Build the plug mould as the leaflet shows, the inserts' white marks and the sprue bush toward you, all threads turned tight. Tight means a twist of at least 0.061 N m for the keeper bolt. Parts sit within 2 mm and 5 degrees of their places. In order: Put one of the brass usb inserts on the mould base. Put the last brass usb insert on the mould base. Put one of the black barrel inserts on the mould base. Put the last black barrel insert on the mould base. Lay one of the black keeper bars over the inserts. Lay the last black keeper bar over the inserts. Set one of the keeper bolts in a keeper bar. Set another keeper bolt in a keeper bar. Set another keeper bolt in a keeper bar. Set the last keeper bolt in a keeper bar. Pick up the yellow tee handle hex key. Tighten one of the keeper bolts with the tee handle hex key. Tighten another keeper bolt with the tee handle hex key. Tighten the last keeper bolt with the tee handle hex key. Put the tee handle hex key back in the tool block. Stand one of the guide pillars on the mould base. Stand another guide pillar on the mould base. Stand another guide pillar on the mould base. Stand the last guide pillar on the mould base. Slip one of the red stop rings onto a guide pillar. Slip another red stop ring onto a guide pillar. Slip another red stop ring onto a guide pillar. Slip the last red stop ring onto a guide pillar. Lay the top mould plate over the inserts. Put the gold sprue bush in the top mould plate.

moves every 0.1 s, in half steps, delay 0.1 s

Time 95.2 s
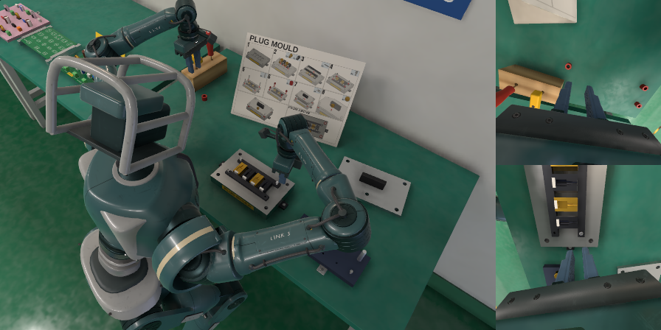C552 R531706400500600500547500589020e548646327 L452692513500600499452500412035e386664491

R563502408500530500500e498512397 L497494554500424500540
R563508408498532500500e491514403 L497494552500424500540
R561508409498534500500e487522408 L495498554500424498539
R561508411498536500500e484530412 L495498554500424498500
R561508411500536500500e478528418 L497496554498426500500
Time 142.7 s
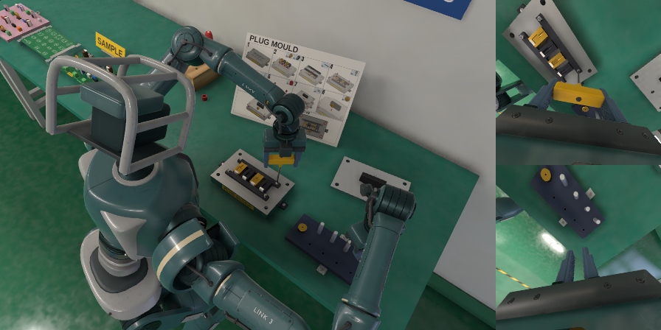C552 R568690337500600500593500536016e534660275 L526697410499600500597501524075e464626447

L500500500500480502500
hold
hold
hold
L498502500500500498500
L498508500
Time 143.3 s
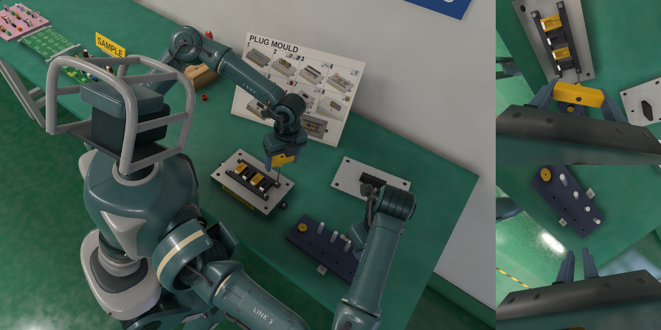C552 R568690337500600500593500536016e534660275 L526698410499600500591502540075e463625446

L500512500
L502510500
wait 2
L502502500
L502498500
L502502500
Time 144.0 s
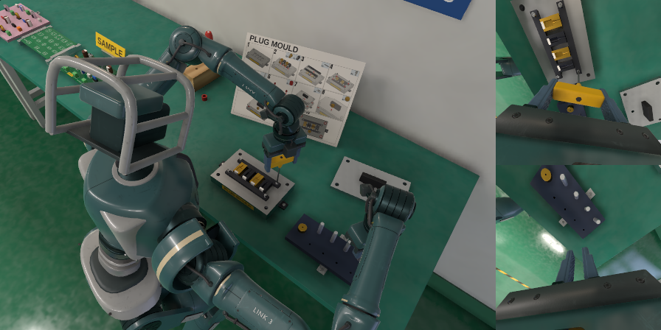C552 R568690337500600500593500536016e534660275 L526698410499600500591501541075e464625446

L500506500
L500508500
L502510500500508500500
L500510498500544500500
L498510498500582500500
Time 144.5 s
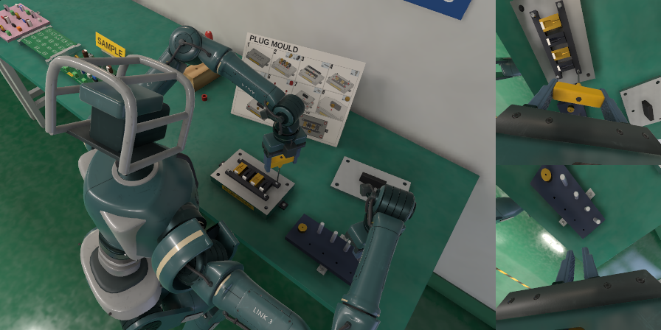C552 R568689337500600500593500536016e534660275 L526698410499600500594501534075e464626447

L498508500498600500500e508522523
L498508500498604500500
L498508500498604498500
L498508500498602500500
L500508502498602500500
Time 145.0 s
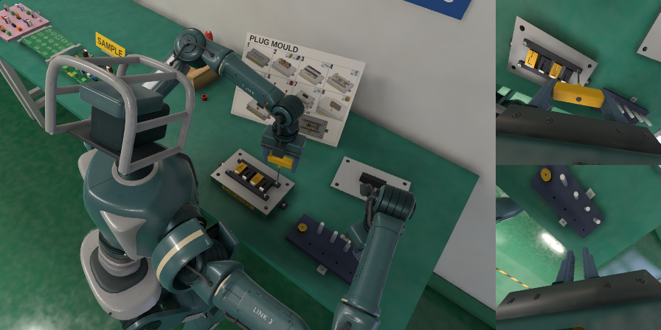C552 R568689337500600500593500536016e534660275 L525699410499600500583501445075e466633453

L500506502498602500500
L500506502498604498500
L500506502498602498500
L502506502498602498500
L502506502498602500500e505522511
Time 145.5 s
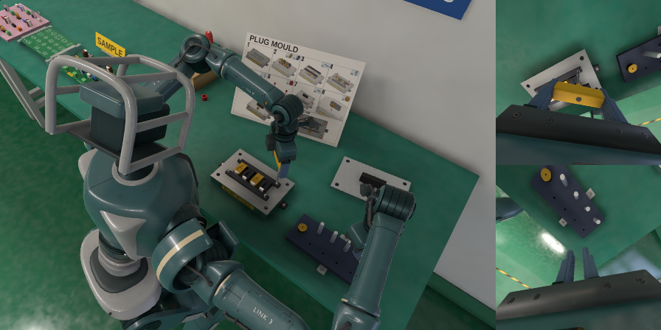C552 R568689337500600500593500536016e534660275 L524699410498600500502500400075e468640458

L504504502498602498500
L504504502498602498500
L504504502498604498500
L504504500498604498500
L504504500498604498500
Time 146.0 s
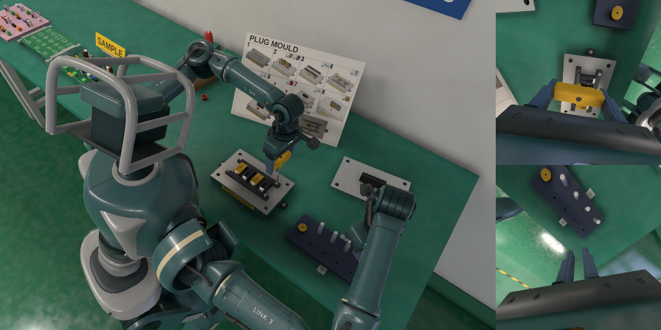C552 R568689337500600500593500536016e534660275 L525699411497600500419498442075e470646460

L506504501498604498500
L506504501498604498500e504516504
L506504499498602498500
L506504499500602496500
L506502499500602496500
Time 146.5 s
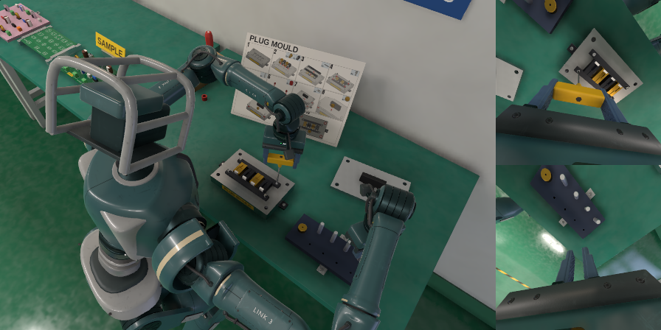C552 R568689337500600500593500536016e534660275 L525699411497600501406497535075e471650460

L506502499498602498500
L506502497498604498500
L504502496498602496500
L504502496498602496500
L504502496498602496500
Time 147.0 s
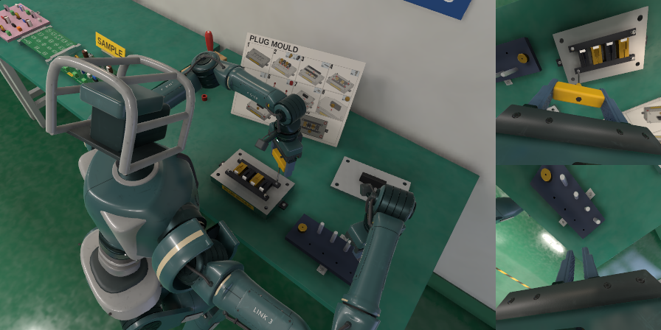C552 R568689337500600500593500536016e534660275 L526699411498600501476499597075e473655460

L504500496498598496500e502508502
L504492496500560498500
L502486498500520498500
L502488498
hold
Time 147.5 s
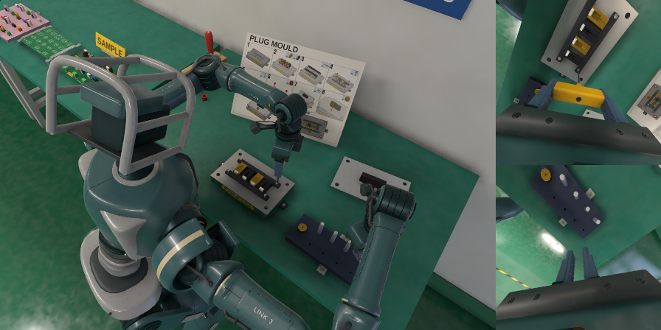C552 R568690337500600500593500536016e534660275 L526698410499600500531500595075e473655460

L500498500
hold
L500500500500494500500
L500500502500458500500
L500500502500418500500
L500500502500402500500
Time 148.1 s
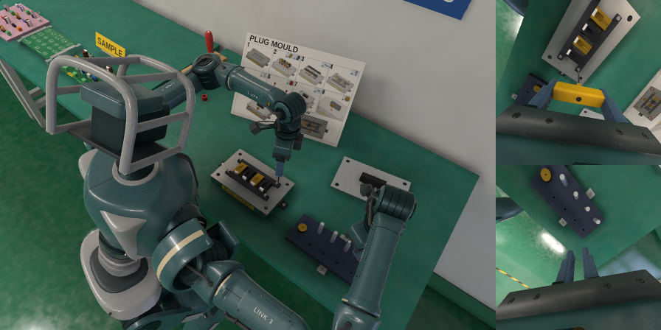C552 R568690337500600500593500536016e534660275 L526697411499600500509500600075e473654460

L500500504498400500500
L498500504498400500500
L496500502500400502500e492480499
L498500502500398502500
L498500502500398500500
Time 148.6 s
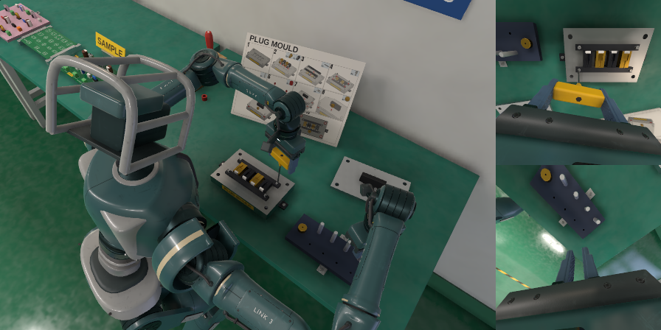C552 R568690337500600500593500536016e534660275 L526697411498600501424498564075e471650460

L498500502500398500500
L496500500498398500500
L496500500498398500500
L496500500500398502500
L498500498500400502500e495476491
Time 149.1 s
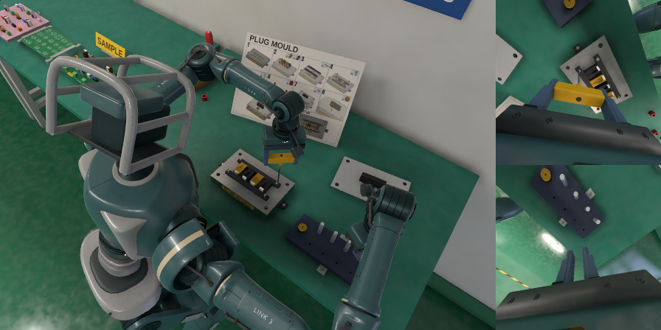C552 R568689337500600500593500536016e534660275 L525698411498600500404498473075e469646460

L498500498500398500500
L498500498500398500500
L498500498500400500500
L498500498500398502500
L498500496500400502500
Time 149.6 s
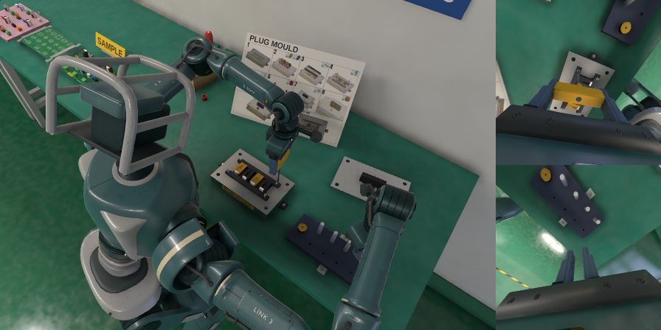C552 R568690337500600500593500536016e534660275 L525697411498600500469499405075e468640458

L500500496500400500500e491472485
L500500498500398500500
L500500498500398500500
L502502498500398502500
L502500498500400502500
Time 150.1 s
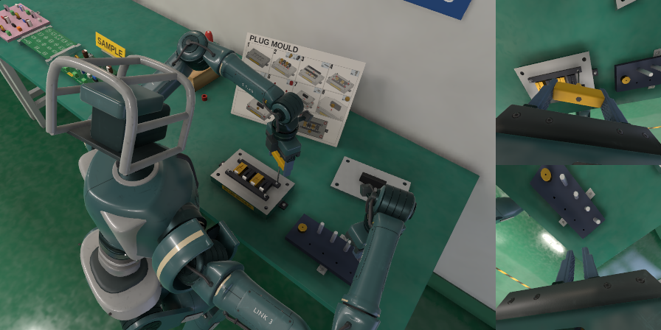C552 R568690337500600500593500536016e534660275 L525698410499600499561500421075e466633454

L502500498502398500500
L502500500502398500500
L502500500500400500500
L504500500500400500500
L502500502500406500500e493472471
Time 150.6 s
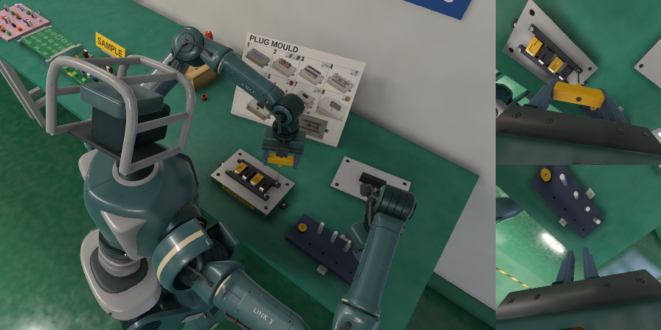C552 R568690337500600500593500536016e534660275 L526698410499600500600501506075e464626448

L502500502500442500500
hold
hold
L500500500500500500500
hold
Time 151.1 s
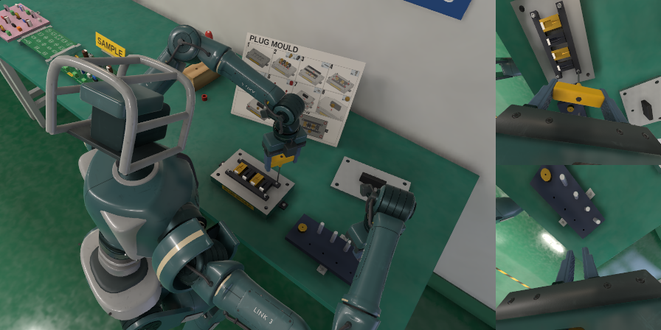C552 R568690337500600500593500536016e534660275 L526698410499600500592501540075e463624445

hold
hold
L500502500
L500506500
L500512500
L500514500
L500510500
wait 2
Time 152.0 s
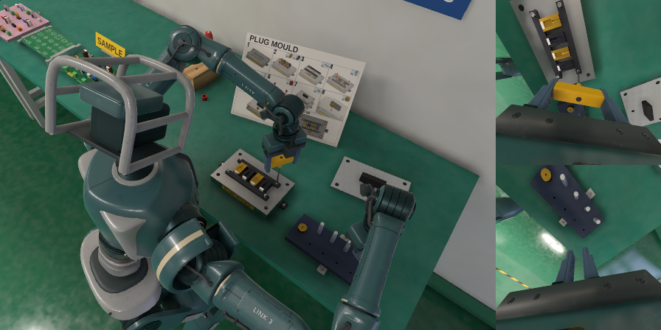C552 R568689337500600500593500536016e534660275 L526698410499600500592501540075e463624445

L502502500
L502498498
L502502498
L500506498
L500508500
L500510500498506500500
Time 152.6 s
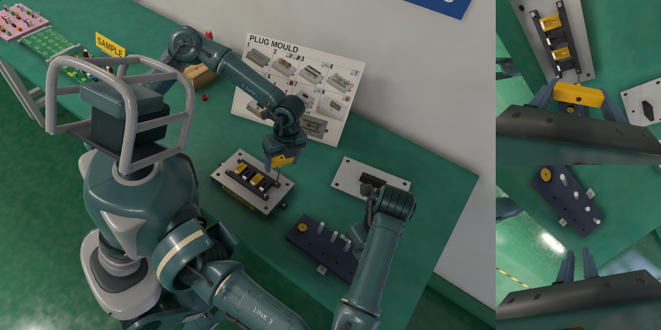C552 R568689337500600500593500536016e534660275 L526698410499600500592501540075e463624445

L500510498498544500500
L498510498498586500500
L498508498498604500500
L498508500498608500500
L498508500498610500500
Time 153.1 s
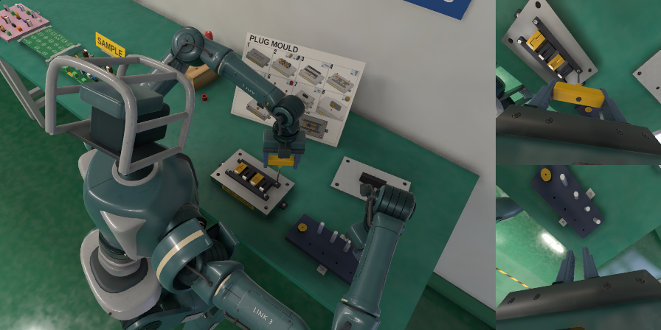C552 R568690337500600500593500536016e534660275 L525699410498600500598502478075e465630450

L498508500498608500500
L498508500498608500500
L498506502496608500500
L500506502496608500500e504526520
L500506502498608498500
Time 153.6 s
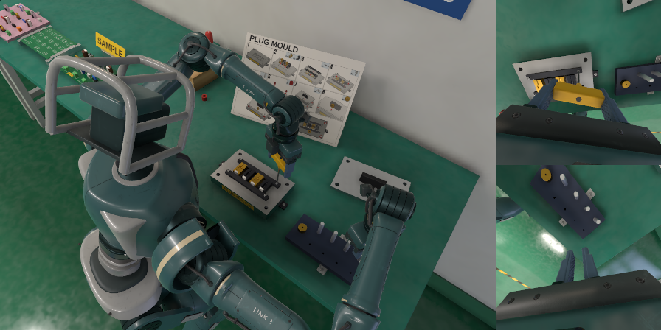C552 R568690337500600500593500536016e534660275 L525699410498600500533501406075e467637456

L502506502498608498500
L502506502498608500500
L504504502498608500500
L504504502498606498500
L504504502496606498500
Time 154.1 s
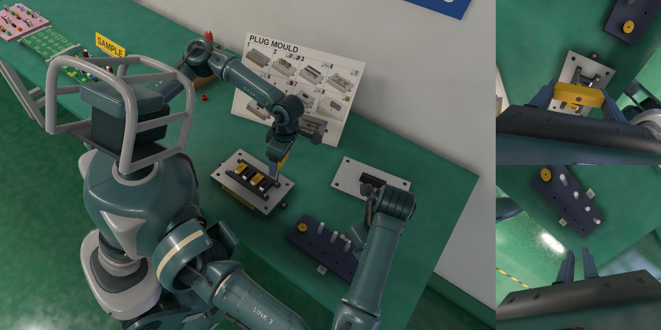C552 R568689337500600500593500536016e534660275 L525699411497600501437499423075e469644459

L504504500498608498500e503520508
L506504501498608498500
L506504499498602498500
L504504498498562498500
L502504498498522498500
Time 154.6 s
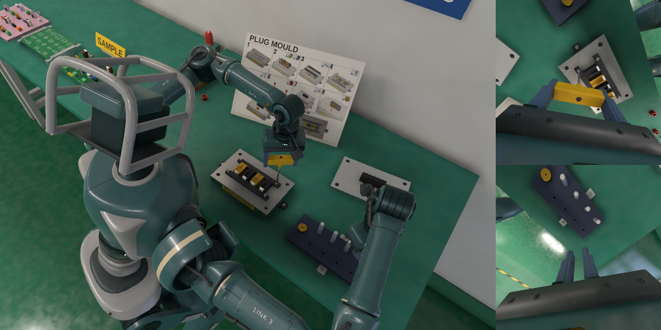C552 R568689337500600500593500536016e534660275 L525699411497600501400497507075e471649460

hold
hold
L502510498
L502516498
L502522500
L504526500498504500500
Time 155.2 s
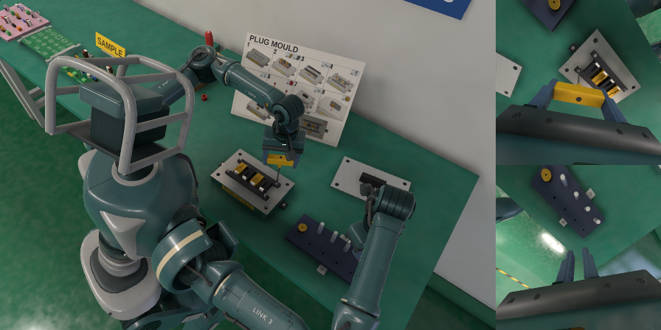C552 R568689337500600500593500536016e534660275 L525699411498600501401498511075e471649460

L504528498498522500500
L504528498498542498500
L504528498498552498500
L504528498498554500500
L506528499498554500500
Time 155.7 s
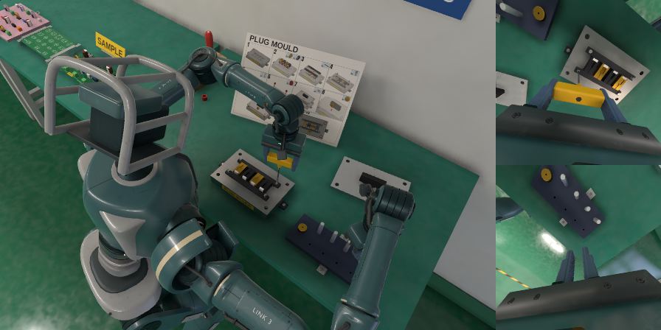C552 R568689337500600500593500536016e534660275 L525699411498600501411498546075e471651460

L504526498498552500500
L504526498498552500500e501514506
L504526498498554500500
L504526498498552500500
L504526498498552498500
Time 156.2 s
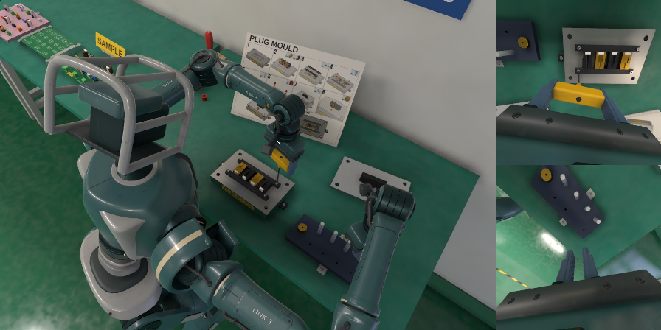C552 R568689337500600500593500536016e534660275 L526699411498600501444498583075e472652460

L504526498498554498500
L504526498498554500500
L504526498498552500500
L504526498498552498500
L504526498500552498500
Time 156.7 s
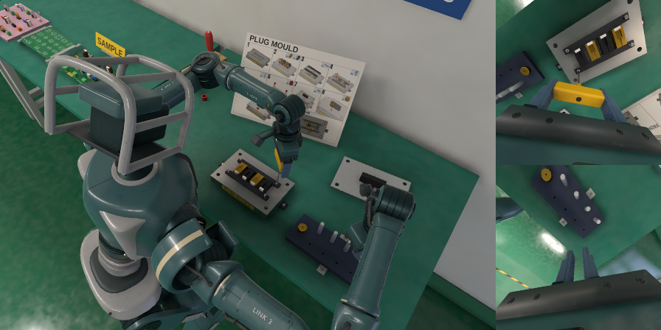C552 R568689337500600500593500536016e534660275 L526699411499600501490499599075e473654460

L504526498500554500500
L502526498498554500500
L502526500498554500500
L502526500500552500500
L502526500500548500500
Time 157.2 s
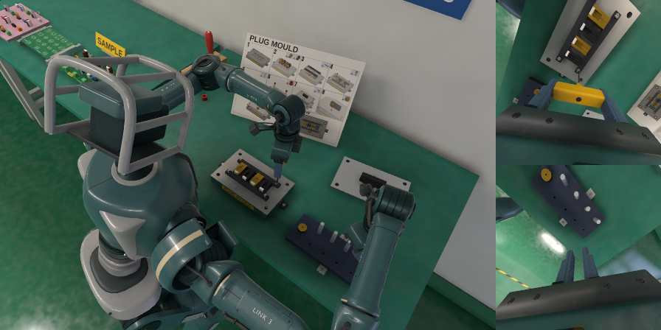C552 R568689337500600500593500536016e534660275 L526700410499600500539500592075e473656460

L502526500500532500500
hold
hold
L502508500
L502494502500494500500
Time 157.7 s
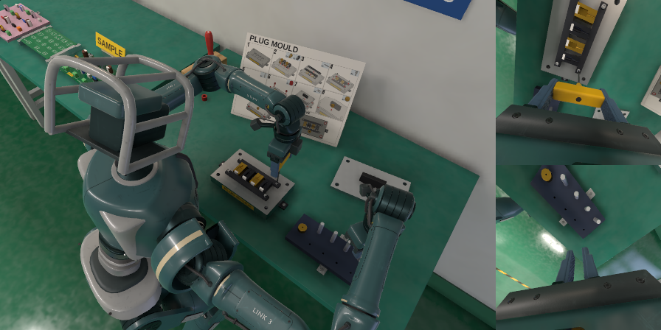C552 R568689337500600500593500536016e534660275 L526700410498600500551501586075e473657460

L502490502500456500500
L502492502500414498500e494480499
L500498502500398500500e494478499
L500498504500396500500
L498500504500394500500
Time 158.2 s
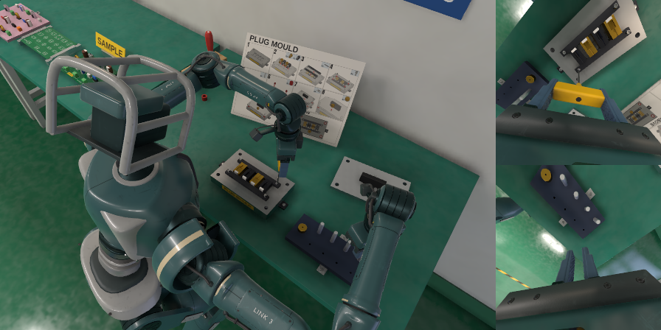C552 R568689337500600500593500536016e534660275 L527698411499600501480499598075e472653460

L498500502500396502500
L498500502498396500500
L498500502498396500500
L496500502500396500500
L498500500500394502500e492476495
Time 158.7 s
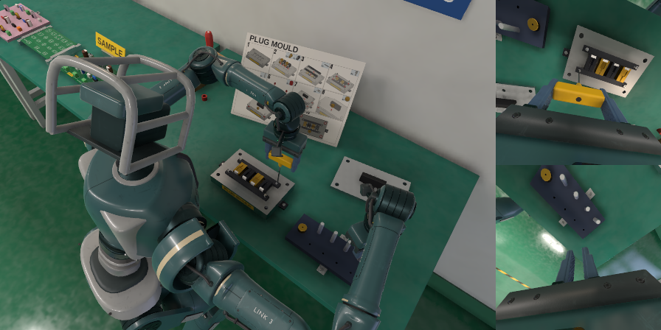C552 R568689337500600500593500536016e534660275 L526698411499600500406499535075e471649460

L496500500500394502500
L498498500500394500500
L498500500500396500500
L496500498500396500500
L496500498500394500500
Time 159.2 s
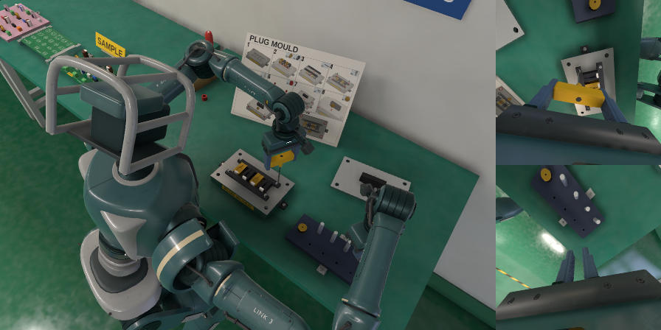C552 R568689337500600500593500536016e534660275 L525698411498600500421499439075e469643459

L498500498500396500500
L500500498500394502500e493474487
L500500496500396500500
L500500498500396500500
L500500498500394500500
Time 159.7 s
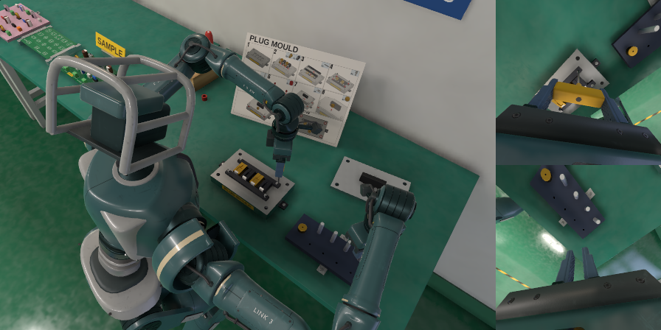C552 R568689337500600500593500536016e534660275 L525698410499600500509500400075e467637456

L500500498500392500500
L500500498502394502500
L502500498500396502500
L502500498500394500500e490468475
L502500500502394500500
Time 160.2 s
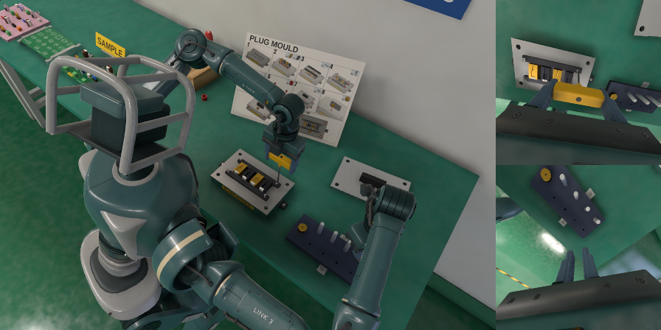C552 R568690337500600500593500536016e534660275 L525698410499600499589501455075e465630451

L502500500502394500500
L504500500500394500500
L502500502500402500500
L502500502500440500500
L500500500
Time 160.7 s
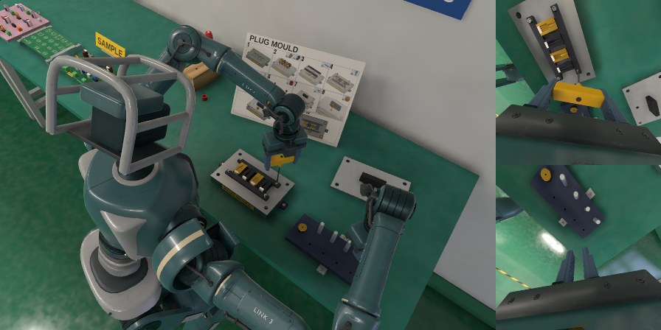C552 R568690337500600500593500536016e534660275 L526698410499600500592501539075e463623445

L500500500500498500500
hold
L500498500
L500498498498500500500
L500500496
L500502498498500500500
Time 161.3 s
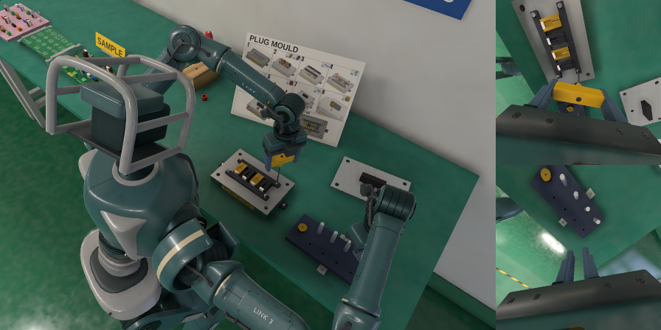C552 R568690337500600500593500536016e534660275 L526698410499600499591501541075e463623445

hold
L500506500
L498512500
L500512500
L500510500
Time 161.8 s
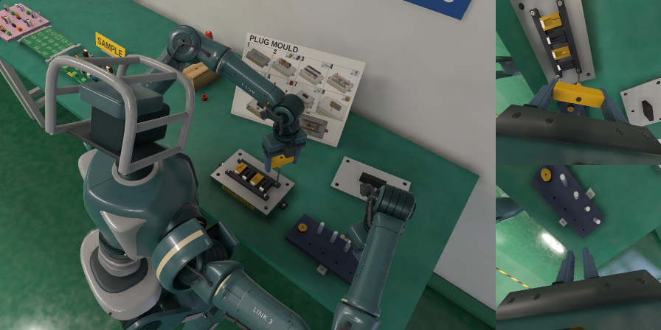C552 R568689337500600500593500536016e534660275 L526699410499600499591501541075e463624445

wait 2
L500502500
L500496500
L500500500
L500506500
L500508500
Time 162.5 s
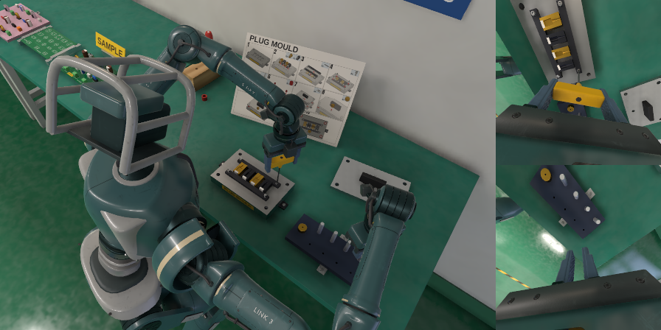C552 R568690337500600500593500536016e534660275 L526699410499600498591501541075e463624445

L500508500
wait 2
L502502498
L502496498
L502500498
L500506498
